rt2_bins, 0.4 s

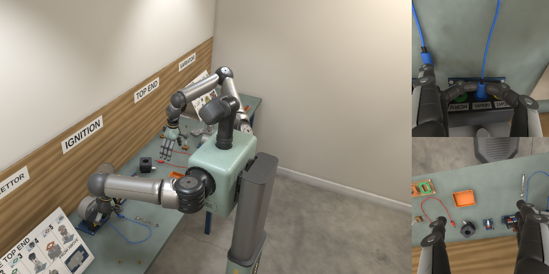R 430 -225 314, 0 0 -100, 0 100 0, 126, tips 0 -75 145, 23 74 147, 0 74 147, -23 74 147. L 585 166 43, 9 13 -99, -7 99 12, 9, tips 0 16 128, 23 -89 140, 0 -11 131, -23 -86 142. Base. Camera -356 1057 1362, 36 -76 -54, -89 -46 7

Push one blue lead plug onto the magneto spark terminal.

0 128 128 128 128 128 128 0 128 128 128 128 128 128 128 128 128 128 128 128 120 127 141 128 128 128 215 128 134 129 128 124 125 128 120 128 128 124 124 128 128 128
